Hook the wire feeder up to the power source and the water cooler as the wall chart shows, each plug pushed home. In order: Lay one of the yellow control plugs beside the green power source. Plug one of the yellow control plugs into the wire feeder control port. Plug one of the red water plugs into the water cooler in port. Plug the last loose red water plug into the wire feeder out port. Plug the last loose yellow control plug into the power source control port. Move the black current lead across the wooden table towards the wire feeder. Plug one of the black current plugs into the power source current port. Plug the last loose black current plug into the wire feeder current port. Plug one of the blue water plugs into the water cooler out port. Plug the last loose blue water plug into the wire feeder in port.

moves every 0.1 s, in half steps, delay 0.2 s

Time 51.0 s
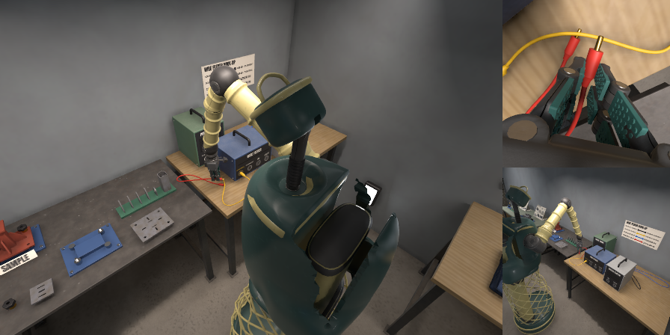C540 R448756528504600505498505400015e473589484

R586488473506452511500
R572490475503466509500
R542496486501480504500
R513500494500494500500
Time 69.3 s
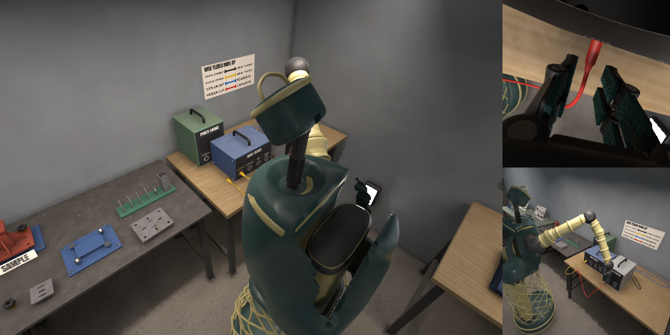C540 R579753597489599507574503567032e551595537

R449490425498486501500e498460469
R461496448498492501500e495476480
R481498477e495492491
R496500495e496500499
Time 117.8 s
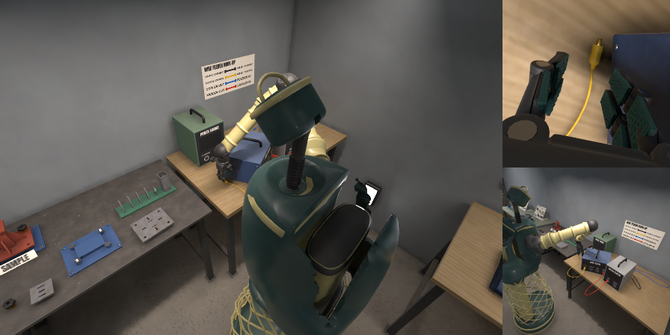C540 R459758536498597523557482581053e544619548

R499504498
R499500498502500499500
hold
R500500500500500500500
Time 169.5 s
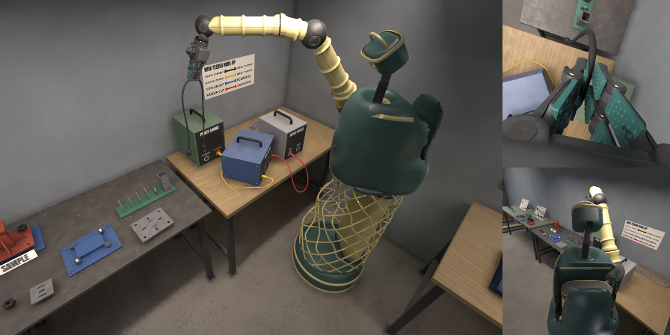C540 R427611551466594496434479572008e567563553

hold
hold
R502500499
R501506497
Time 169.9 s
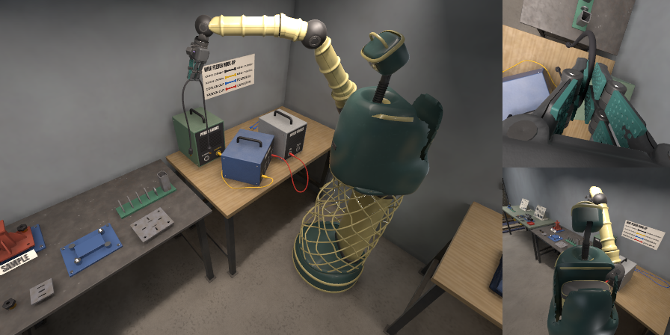C540 R427611551466594496434479572008e567563552

R501516497500498500500e499498509
R501526496e500496517
R501536496500498500500e499494522
R501542496500496500500e496494527
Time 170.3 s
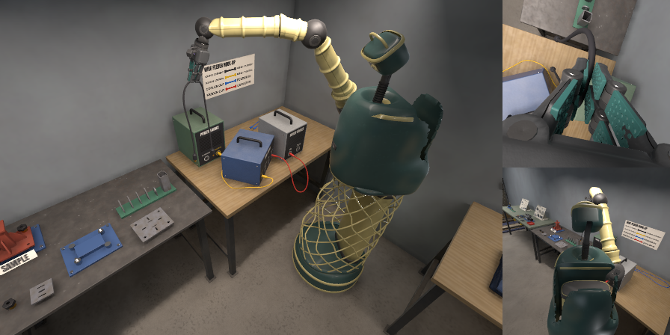C540 R427614550466594496433479571008e567563553

R504550492502494499500e495494535
R505556490502494499500e493496542
R505558490500492500500e490498552
R505556490499492498500e487500560
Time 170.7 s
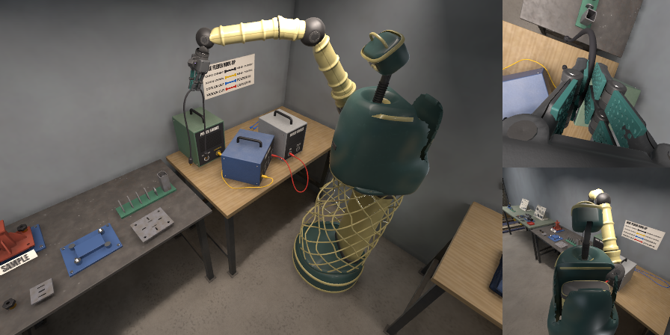C540 R427623549467594496431479569008e566562559

R505554490501492497500e480504566
R504550488502492499500e479510573
R504544488502490499500e477516575
R504532492502490499500e474522579
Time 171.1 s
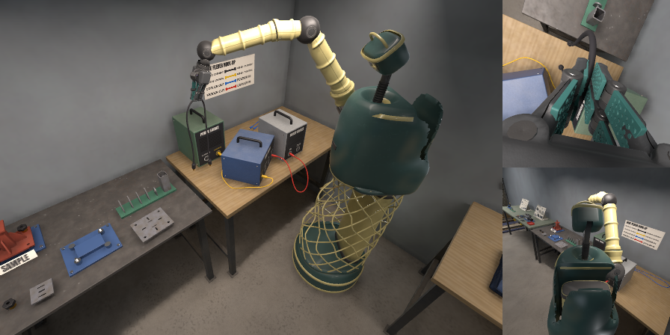C540 R428637547469595495426479564008e563562571

R502526495499492498500e470528580
R499520498499494498500e467534581
R494512502502494499500e464542580
R492502507502494499500e465548578
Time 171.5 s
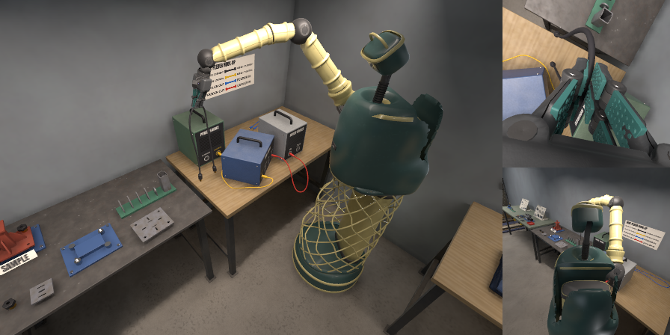C540 R428645545470595494422479559008e558567588

R489494512e465550571
R489488517501500497500e466552562
R486484522e468552555
R486480526e472550548
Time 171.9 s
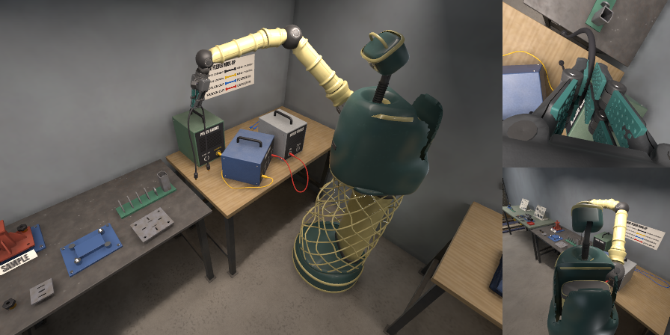C540 R426645548471596495420479557008e550577605

R484476529502502499500e478546539
R487476530502504499500e479542531
R487474530502504499500e483536525
R489476529502504499500e486532520
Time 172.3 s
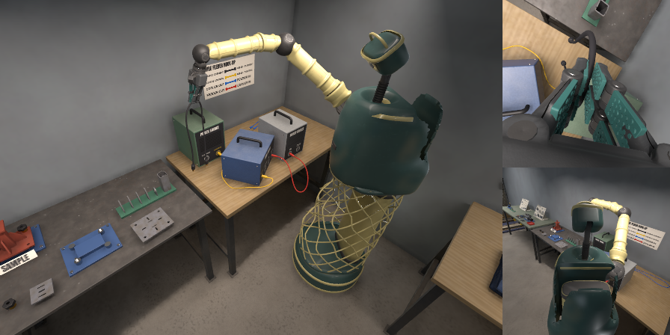C540 R423640554472596496421479557008e544588616

R490478527502506499500e488526515
R491482524e491520511
R494486519500504500500e493514509
R496488514e496510506
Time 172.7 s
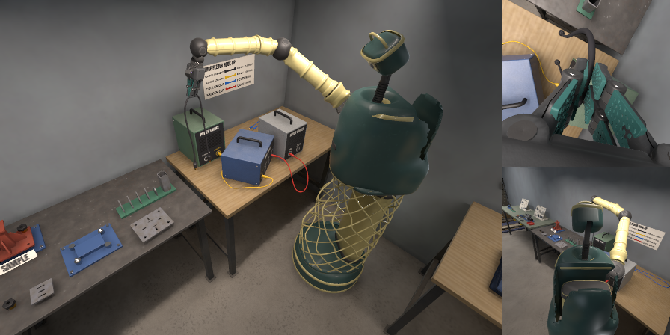C540 R420636560473596498423479560008e541595620

R500492506e499504503
Re498502501
hold
hold
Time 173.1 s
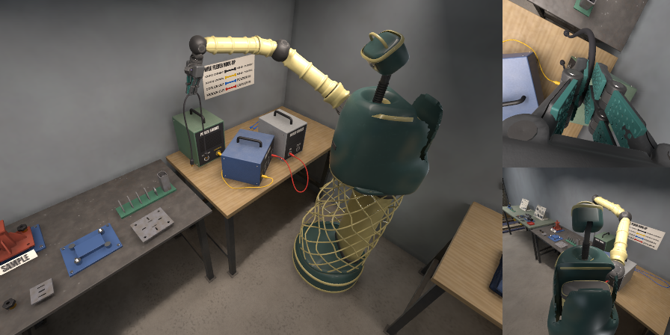C540 R419634564473596498424479561008e540597622

hold
hold
hold
hold
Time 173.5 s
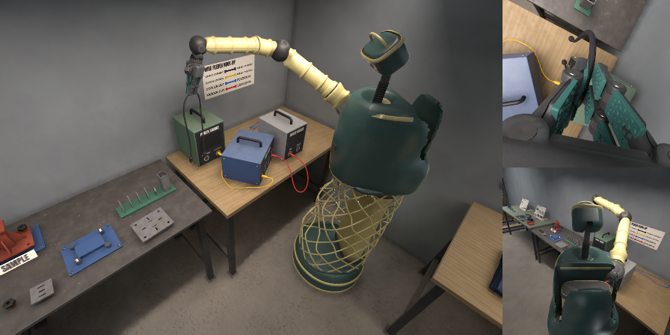C540 R419634563473596498424479561008e539598622

hold
hold
hold
hold
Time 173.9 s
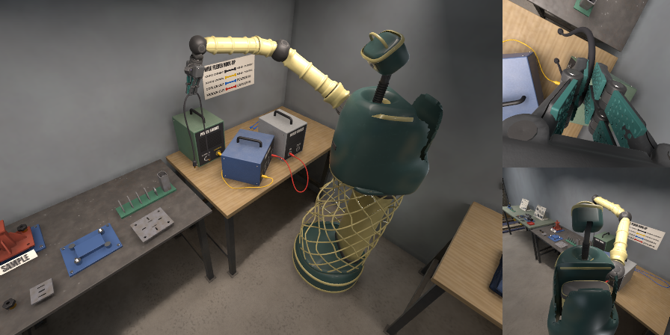C540 R419634563473596498424479561008e539598622

hold
hold
hold
hold
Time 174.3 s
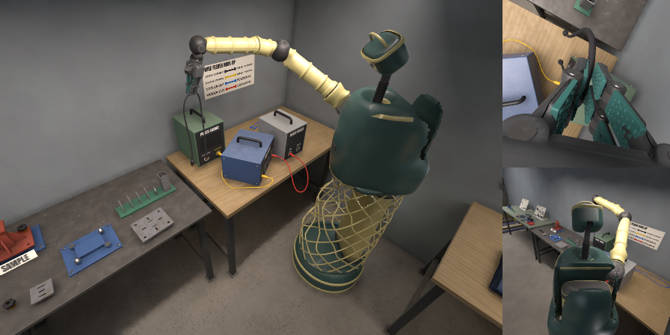C540 R419634563473596498424479561008e539598622

hold
hold
hold
hold
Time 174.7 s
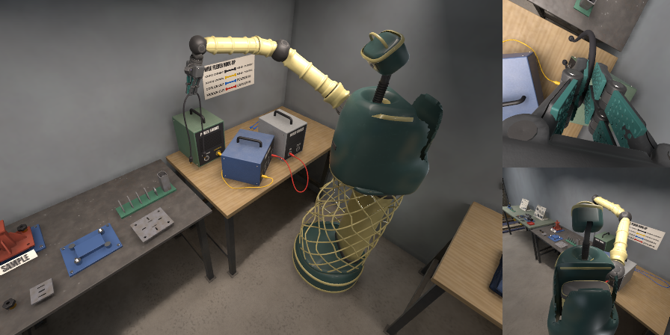C540 R419634563473596498424479561008e539598622

hold
hold
hold
hold
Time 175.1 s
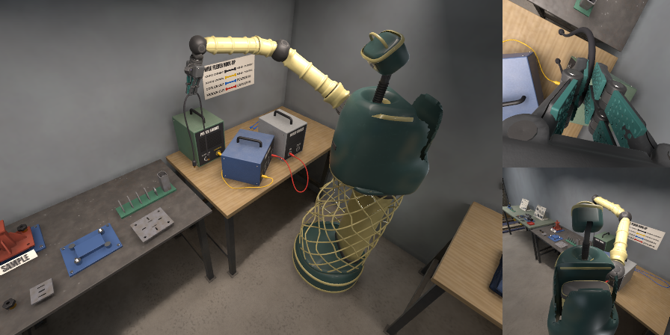C540 R419634563473596498424479561008e539598622

hold
hold
hold
hold
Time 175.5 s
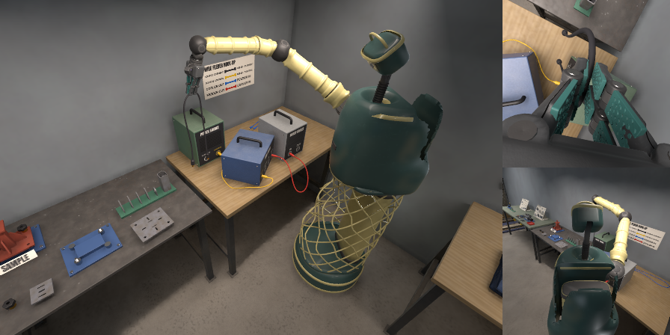C540 R419634563473596498424479561008e539598622

hold
hold
hold
hold
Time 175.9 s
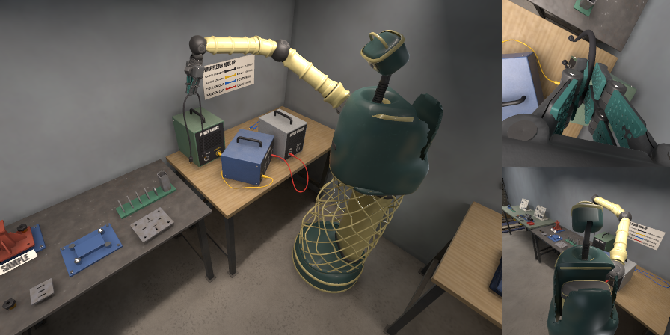C540 R419634563473596498424479561008e539598622

hold
hold
hold
hold
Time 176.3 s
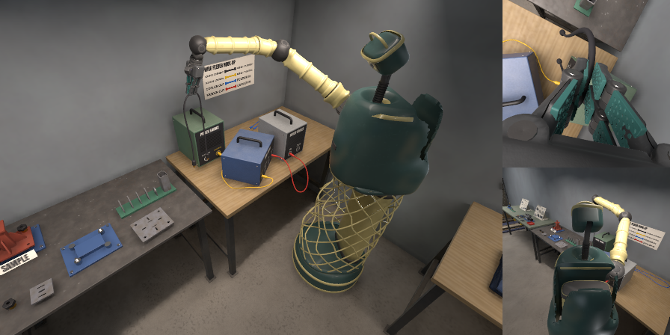C540 R419634563473596498424479561008e539598622

hold
hold
hold
hold
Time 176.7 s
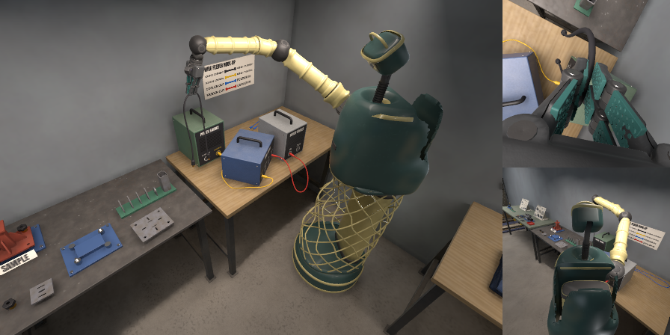C540 R419634563473596498424479561008e539598622

hold
hold
hold
hold
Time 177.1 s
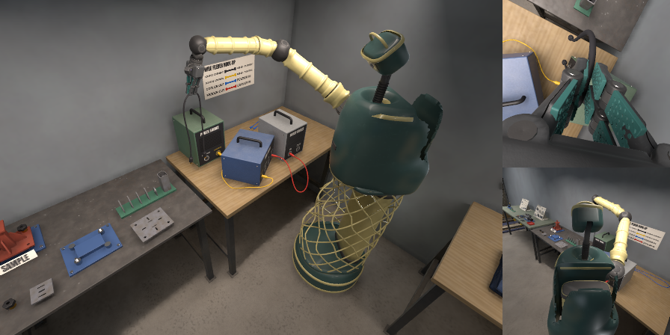C540 R419634563473596498424479561008e539598622

hold
hold
hold
hold
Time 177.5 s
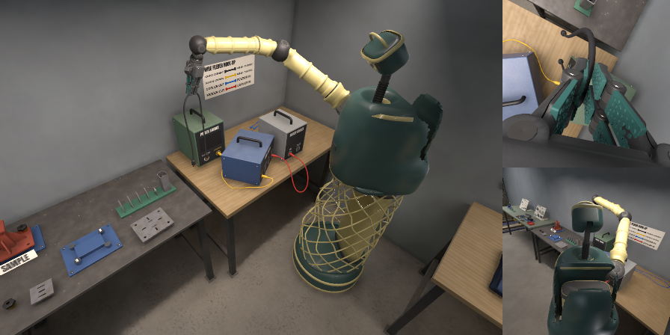C540 R419634563473596498424479561008e539598622

hold
R501514504502498499500
R504532507504494499500
R505546509503492497500
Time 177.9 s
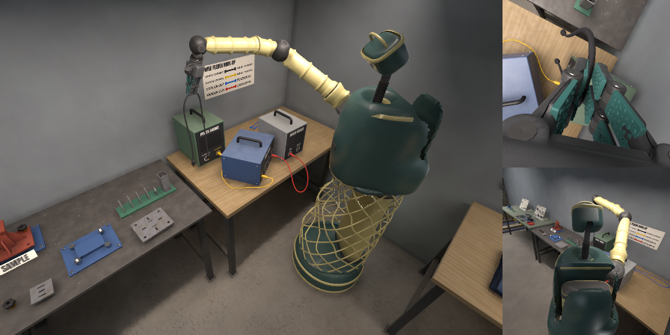C540 R419634563473596498424479561008e539598622

R506550511501492497500
R506554511501492497500e496524525
R506554511501492497500e493526523
R506556504501494497500e493522517
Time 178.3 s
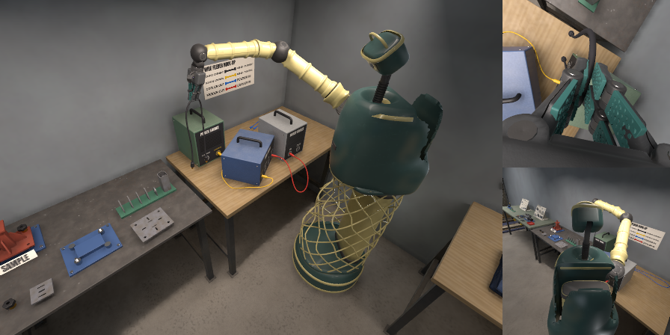C540 R420645566475597499420480556008e539600625

R506556500501498497500e494518513
R513550489501500497500e497514510
R521542480
R529534469499500498500
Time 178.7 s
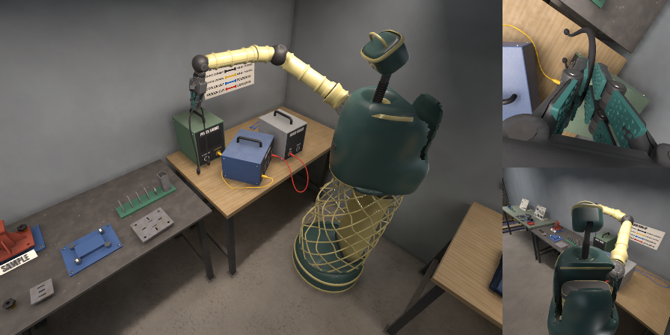C540 R421657567476597499418481553008e538605629

R533526461499502498500
R536522458499502498500
R538518457499502498500e500498500
R536518458499504496500
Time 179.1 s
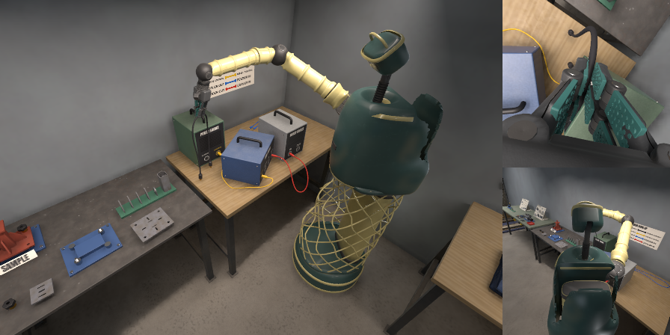C540 R427665560478598500418482554008e538606630

R536520458
R543524451499504498500
R549528445499504498500
R558536434499504496500e496498489
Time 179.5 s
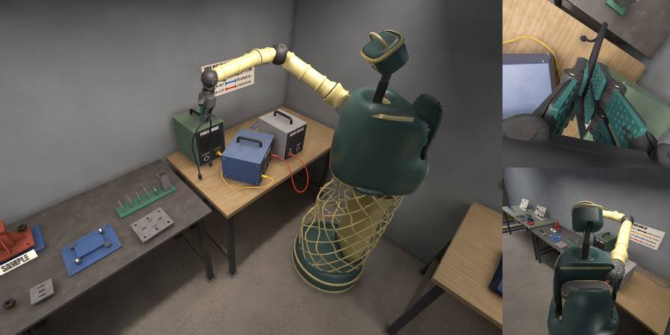C540 R435669551479598499419483556008e539604629

R565546425498506494500e492502482
R566554422499506496500e492498475
R566556422497506497500e490498472
R565562425497508497500e487502469
